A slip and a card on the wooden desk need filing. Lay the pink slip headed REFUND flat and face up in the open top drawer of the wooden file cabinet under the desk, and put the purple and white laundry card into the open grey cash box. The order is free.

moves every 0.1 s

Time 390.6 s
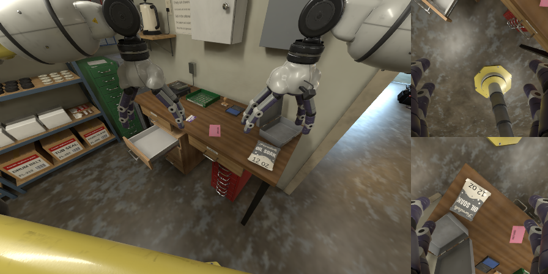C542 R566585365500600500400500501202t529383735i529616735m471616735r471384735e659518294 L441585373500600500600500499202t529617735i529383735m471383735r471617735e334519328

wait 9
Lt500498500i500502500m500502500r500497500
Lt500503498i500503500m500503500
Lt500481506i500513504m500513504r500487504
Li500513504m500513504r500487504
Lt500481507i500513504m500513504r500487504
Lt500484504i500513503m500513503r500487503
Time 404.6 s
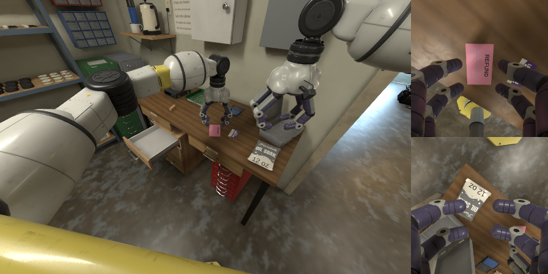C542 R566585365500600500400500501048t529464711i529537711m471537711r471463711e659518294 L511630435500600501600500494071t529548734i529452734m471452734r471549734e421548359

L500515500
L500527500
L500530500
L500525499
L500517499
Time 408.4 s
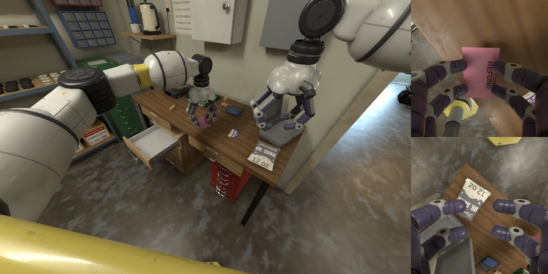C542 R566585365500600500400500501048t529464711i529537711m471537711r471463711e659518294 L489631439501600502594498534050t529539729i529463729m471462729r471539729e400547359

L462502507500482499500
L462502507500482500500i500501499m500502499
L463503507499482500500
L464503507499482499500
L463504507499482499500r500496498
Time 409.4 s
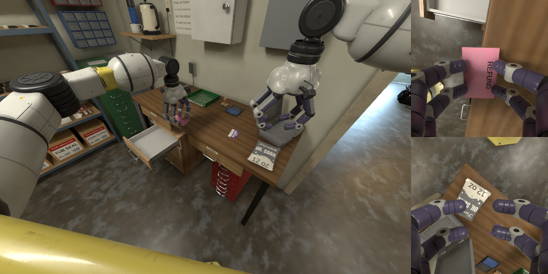C542 R566585365500600500400500501048t529464711i529537711m471537711r471463711e660518294 L450634447503600503551496586050t529539728i529463729m471462729r471539729e370549354

L463504507500482499500i500502499m500502499
L463503507500482499500e481497494
L464503507500482499500e482498494
L464503507500483500500i500502499
L464503507500483499500
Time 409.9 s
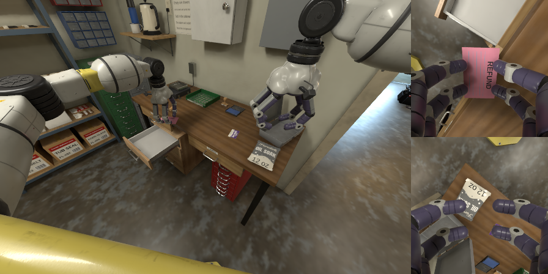C542 R566585365500600500400500501048t529464711i529537711m471537711r471463711e659518294 L428636451504600504514495599050t529538728i529463728m471462728r471540729e358549350

L463504507500482499500
L463503507499481499500
L464503507499482499500
L464503507500483500500
L464504506500482500500
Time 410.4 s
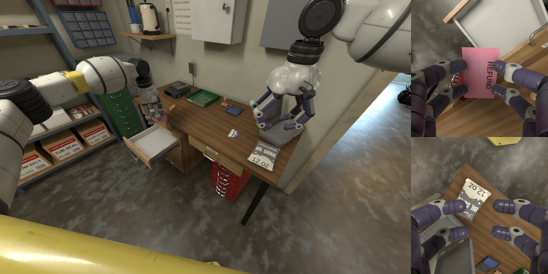C542 R566585365500600500400500501048t529464711i529537711m471537711r471463711e659518294 L407638455505600505478497598050t529538728i529463728m471462728r471540729e349551346

L465503506500482499500
L464503507500482499500
L464504507500482499500
L463506507500482499500e490501495
L463509508500482499500e492501496
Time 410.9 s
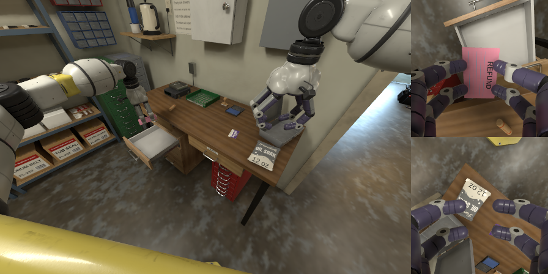C542 R566585365500600500400500501048t529464711i529537711m471537711r471463711e659518294 L387640458506600505445499584050t529538728i529463728m471462728r471540729e343553343

L466518508501483499500
R499502503 L469530508500484500500
R493514518500504500500 L476542507500488500500
R488527534500508500500 L486550507501492500500
R485533541499509500500e474512525 L494556505501496501500m500502499
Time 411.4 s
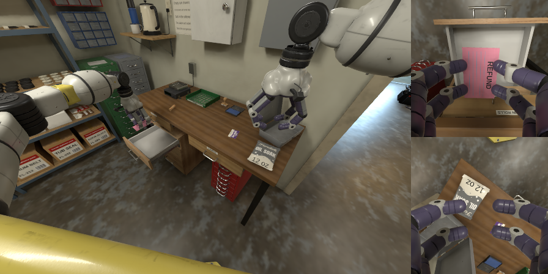C542 R564589370500600500400500506048t529464711i529537711m471537711r471463711e655521299 L373655462507600505426502567050t529538728i529463728m471462728r471540729e343562344

R484532541500508500500e473510523 L500555504
R485532541502509500500 L503554503502500502500
R485533542503509500500 L503555503
R485533542503509500500 L503555503502500501500
R485532541503509500500e472514519 L503553502
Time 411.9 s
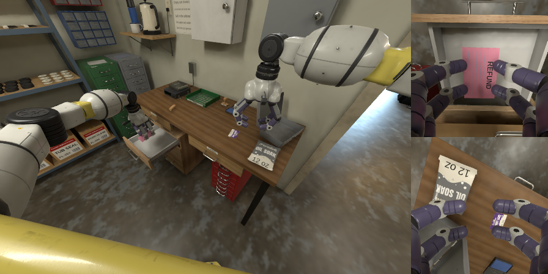C542 R555608394500600497403500524048t529464711i529537711m471537711r471463711e638530313 L373688464506600505424501565050t529538728i529463728m471462728r471540729e350577346

R485531540504509499500 L502551501
R485531541504508499500 L502551501
R484532542504508500500 L501552500
R485533542504509500500e466520516 L501549501
R485532541504509499500e460517515 L502536501
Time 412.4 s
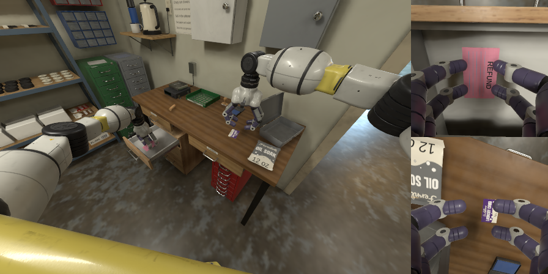C542 R548624415499600497408501538048t529464711i529537711m471537711r471463711e616541324 L373713464507600505424502565050t529538728i529463728m471462728r471540729e362593348

R486529538504508499500 L501522501
R491518523504505499500 L500510501
R497507509
L501499500
Lr500496498
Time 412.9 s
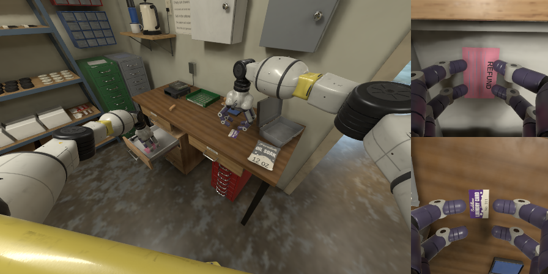C542 R543633427500600498412501547048t529464711i529537711m471537711r471463711e603546328 L373721465506600507424500565050t529538728i529463728m471462728r471540729e365597349

hold
L500500500i500502499
hold
R499500501
L500501500
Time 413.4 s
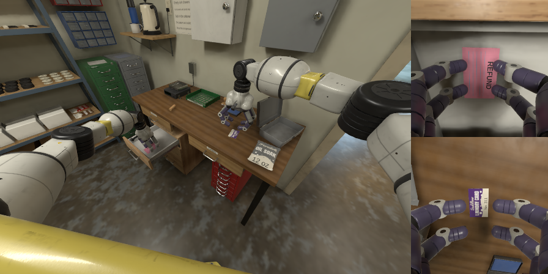C542 R543633428500600500412500547048t529464711i529537711m471537711r471463711e605546327 L373722465505600507424500565050t529538728i529463728m471462728r471540728e365596349

hold
hold
hold
L500499500t500502500i500499500m500501500r500498499
L500498500t500510503i500491503m500491503r500507503
L500497500t500518505i500480506m500481506r500517506
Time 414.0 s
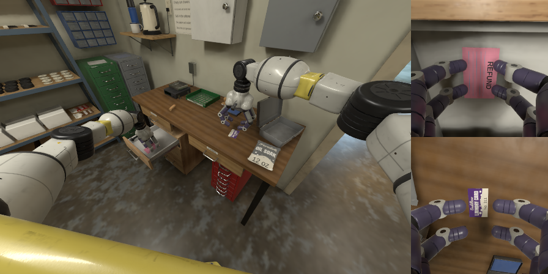C542 R543634428500600500412500547048t529464711i529537711m471537711r471463711e605546327 L373721465505600507424500565055t529541729i529461729m471461728r471540728e364596348

L500497500t500520506i500478506m500478506r500520506
L500498500t500515504r500517504
L500498499t500506501i500494501
L500498499t500501500r500502500
L499498500
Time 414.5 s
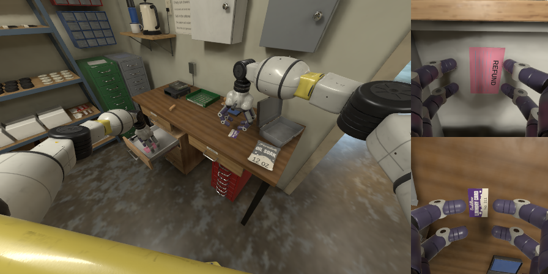C542 R543634428500600500412500547048t529464711i529537711m471537711r471463711e605546327 L374720465505600507424500565096t529562734i529440734m471440734r471563735e363595348

L499496500
L500491499
L499475498
L498458498
L497448498e475466496
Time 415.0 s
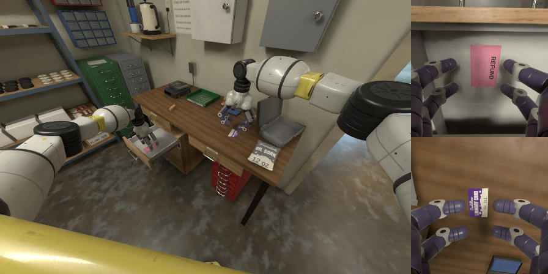C542 R543634428500600500412500547048t529464711i529537711m471537711r471463711e605546327 L373712464505600508424499565096t529561734i529440734m471440734r471561735e355588347

L497449497
L497449497
L497450496
L498449497
L498453498
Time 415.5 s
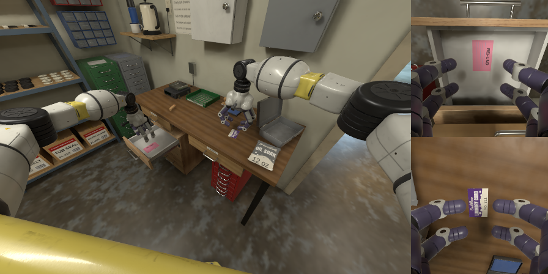C542 R543634428500600500412500547048t529464711i529537711m471537711r471463711e605546327 L371681462505600509424498565096t529561734i529440734m471439734r471561735e342571343

L499473499
L499491499
L500501500
hold
R501502499
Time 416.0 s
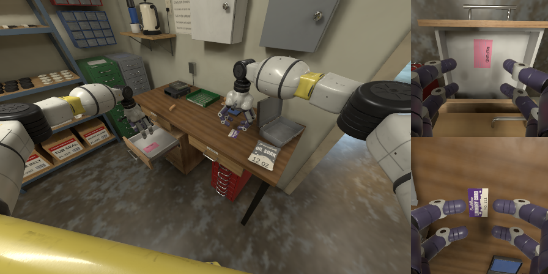C542 R543634428500600500412500547048t529464711i529537711m471537711r471463711e605546327 L371674462506600507424500565096t529561734i529440734m471439734r471561735e342568343

R501517499
R501533499
R501539498e503517502
R501533498
R500522499
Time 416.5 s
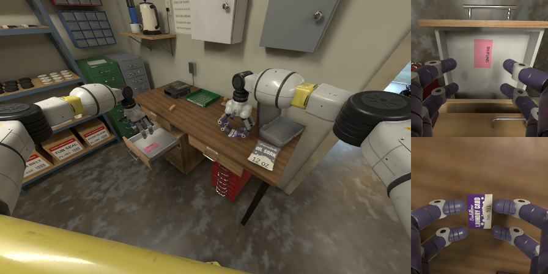C542 R543649427500600500412501547048t529464711i529537711m471537711r471463711e606553328 L371675462506600507424500565096t529561734i529440734m471439734r471561735e342568343

R500515499
R500507500
R500505500r500500501
Ri500501501m500501501
Rt500499501i500501502
Rt500505500i500494501m500494501r500506501
Rt500501500i500499500m500499500r500501500
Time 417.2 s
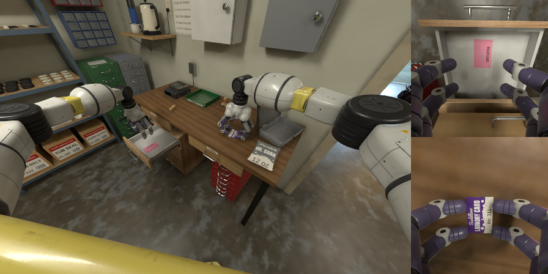C542 R543651427500600500412500547046t529464711i529536710m471536710r471464710e606555328 L371674462506600507424500565096t529561734i529440734m471439734r471561735e342569343

Rt500503499i500496499m500496499r500503499
hold
hold
R500501500
R500497500
R500490500
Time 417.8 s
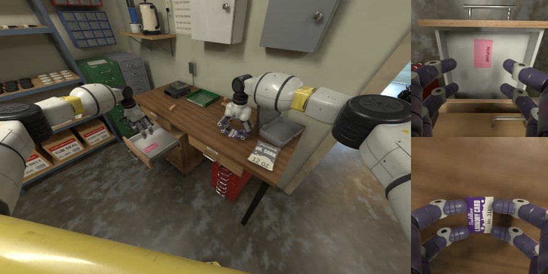C542 R543651427500600500412500547045t529465711i529535710m471535710r471465710e606555328 L371675462506600507424500565096t529561734i529440734m471439734r471561735e342568343

R500481500
R500469500e500482498
R500464500e499478497
R500475500
hold
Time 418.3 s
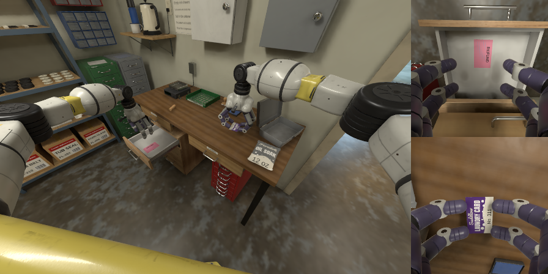C542 R543636427500600501412500547045t529465711i529535710m471535710r471465710e607547327 L371674462506600507424500565096t529561734i529440734m471439734r471561735e342568343

hold
R500501500
hold
hold
hold
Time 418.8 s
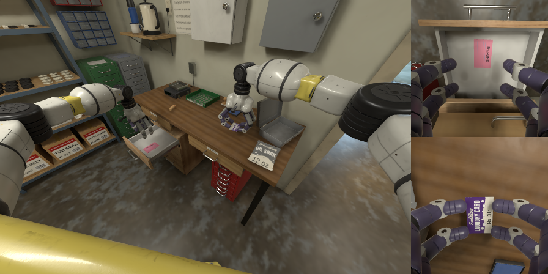C542 R543637427500600500412500547045t529465711i529535710m471535710r471465710e606547327 L371674462506600507424500565096t529561734i529440734m471439734r471561735e342568343

R500500500
R500499499
hold
hold
R509492481500493500500i500496499m500496499r500503499
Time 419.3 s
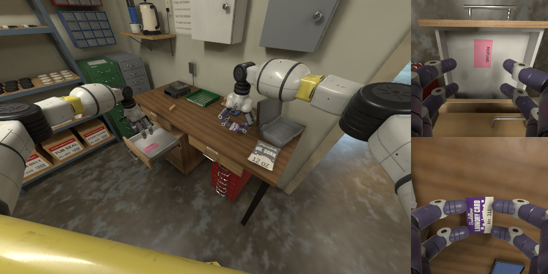C542 R544636426500600500411500546045t529465711i529535710m471535710r471465710e606547327 L371674462506600507424500565096t529561734i529440734m471439734r471561735e342568343

R518484462500487500500t500505498i500494498m500494498r500505498
R525478455500485501500i500493497r500506498e558480479
R528480457498483501500
R533483463497483501500m500493497
R541486469496483501500
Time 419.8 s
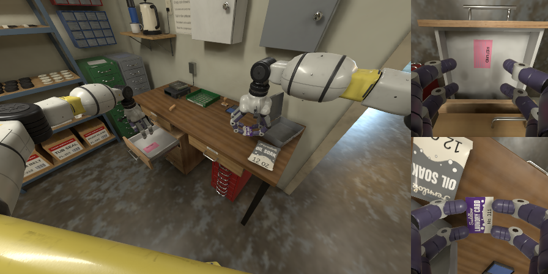C542 R559626404501600503401500516045t529465711i529535710m471535710r471465710e636538316 L371675462505600507424500565096t529561734i529440734m471439734r471561735e342568343

R547488478496483501500e538497479
R551492485496483500500e534497479
R553494490497484500500e532502480
R552495494497485500500e528504481
R553496500498484499500e522504485
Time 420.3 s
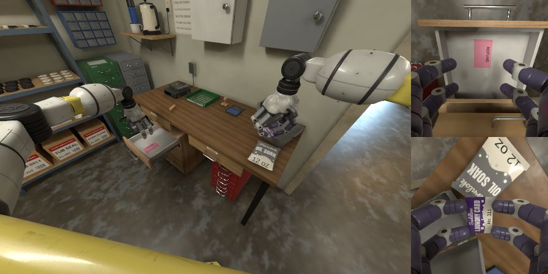C542 R586622398499600501401499483045t529465711i529535710m471535710r471465710e657538303 L371674462505600507424500565096t529561734i529440734m471439734r471561735e342568343

R550498509498484499500e514504490
R546500519499484499500e505504497
R540502526499485499500e496505504
R536504533500485498500e488506511
R531505537501486498500e482507516
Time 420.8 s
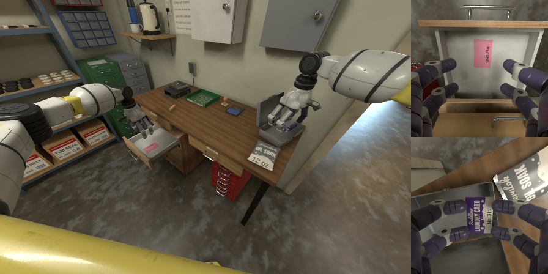C542 R609623411498600499412497453045t529465711i529535710m471535710r471465710e659542303 L371674462505600507424500565096t529561734i529440734m471439734r471561735e342568343

R529505540501487497500e476507518
R527505537502488497500e477505516
R516503523503493497500e487501509
hold
hold
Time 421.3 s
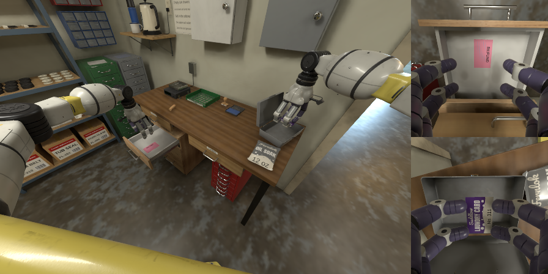C542 R618624423498600499419498441045t529465711i529535710m471535710r471465710e649545310 L371674462506600507424500565096t529561734i529440734m471439734r471561735e342568343

hold
hold
hold
R501520504
R502541508
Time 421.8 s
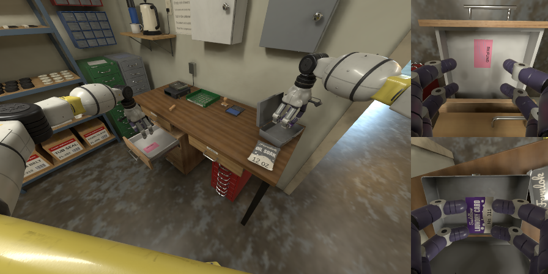C542 R619629425500600500419500441045t529465711i529535710m471535710r471465710e650546310 L371674462506600507424500565096t529561734i529440734m471439734r471561735e342569343

R502553507e496523506
R501547504
R500532500
R500523500
R500512501
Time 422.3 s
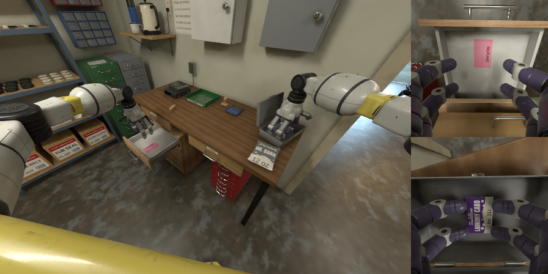C542 R619649426500600500419500441045t529465711i529535710m471535710r471465710e648556312 L371674462505600507424500565096t529561734i529440734m471439734r471561735e342568343

hold
R500499499
hold
hold
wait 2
R501501500
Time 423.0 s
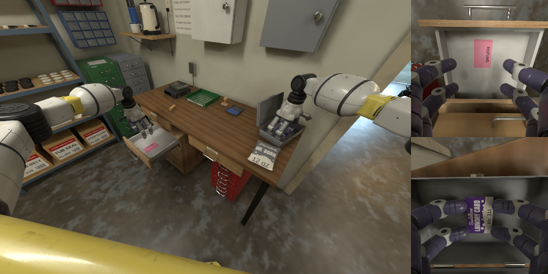C542 R619649426500600500419500441045t529465711i529535710m471535710r471465710e649556312 L371674462506600507424500565096t529561734i529440734m471439734r471561735e342568343

hold
hold
hold
R500498500t500504498i500495498m500495498r500504499
R500497500t500501499i500498499m500498499r500501499
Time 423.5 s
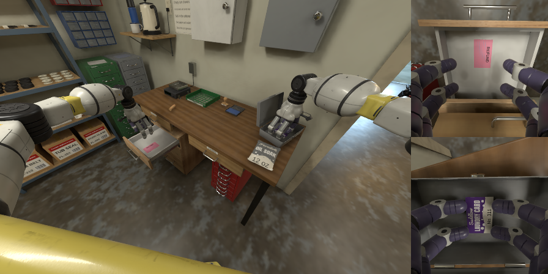C542 R619648426500600500419500441045t529465711i529535710m471535710r471465710e649556311 L371674462506600507424500565096t529561734i529440734m471439734r471561735e342568343

R500495500t500499500i500501500m500501500r500499500
R500493500t500497503i500503504m500503504r500497503
R500491500t500492509i500504507m500504507r500495507
R500489500t500496505i500505507m500505507r500495507
R500477500t500497504r500497505e498487501
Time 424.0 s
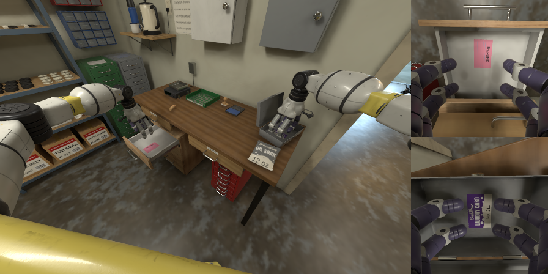C542 R619644425500600500419500441056t529459717i529540717m471540717r471460717e649555311 L371674462506600507424500565096t529561734i529440734m471439734r471561735e342568343

R500463500t500500501e497480501
R499456497t500499502e499479499
R499457493t500501499e502478496
R499460489t500502498
R497460486t500501499
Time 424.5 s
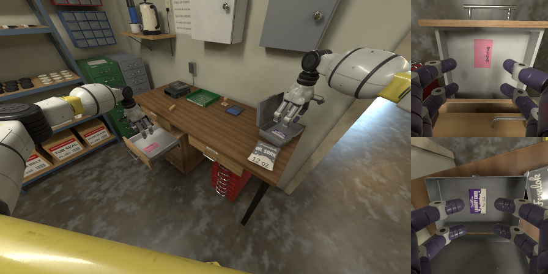C542 R619620422500600501419501441055t529460717i529541718m471541718r471459719e651543308 L371674462506600507424500565096t529561734i529440734m471439734r471561735e342568343

R497460484t500500501
R497463485e504481494
R498478490
R500494497
hold
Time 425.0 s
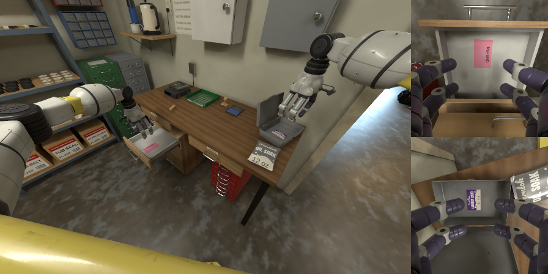C542 R618608417500600501419501441056t529459719i529541718m471541718r471459719e655536304 L371674462506600507424500565096t529561734i529440734m471439734r471561735e342568343

hold
R499499500
hold
hold
hold
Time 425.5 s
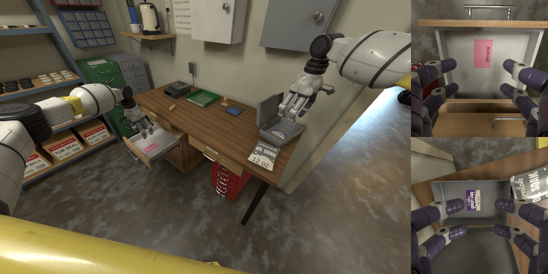C542 R618608417500600500419500441056t529459719i529541718m471541718r471459719e654536305 L371674462506600507424500565096t529561734i529440734m471439734r471561735e342568343

hold
hold
hold
hold
hold
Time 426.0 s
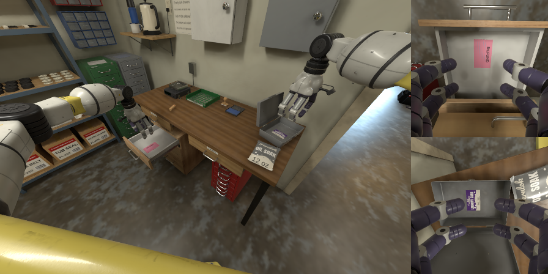C542 R618608417500600500419500441056t529459719i529541718m471541718r471459719e654536305 L371674462506600507424500565096t529561734i529440734m471439734r471561735e342568343

done
